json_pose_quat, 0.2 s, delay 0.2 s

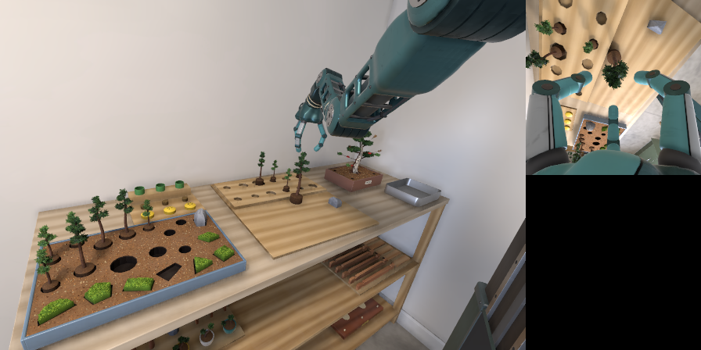R 422 -503 241, 0 0 -100, -84 54 0, 71, tips 0 -44 152, 38 22 152, -38 22 153. Base. Camera 94 365 477, 46 -81 -37, -84 -53 10
{"arm": {"position": [0.422, -0.503, 0.241], "rotation": [0.002, 0.480, -0.877, -0.001], "gripper": 0.071, "thumb": [0.000, -0.044, 0.152], "index": [0.038, 0.022, 0.152], "middle": [-0.038, 0.022, 0.153]}, "base": [0.000, 0.000, 0.000]}

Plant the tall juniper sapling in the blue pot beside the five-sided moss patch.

{"arm": {"position": [0.420, -0.502, 0.200], "rotation": [-0.001, 0.475, -0.880, 0.003], "gripper": 0.072, "index": [0.038, 0.022, 0.153]}}
